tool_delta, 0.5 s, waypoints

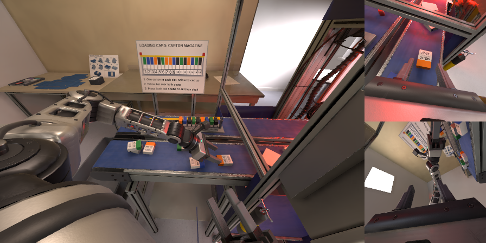R 90 318 111, -41 -26 88, -47 88 4, 57. L 141 419 316, 80 60 2, 3 0 -100, 56. Base. Head 36 38. Camera 1373, 0 61 79, 100 0 0

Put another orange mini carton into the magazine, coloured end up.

R500500500 L483499539501500500500 B500500500 E500500
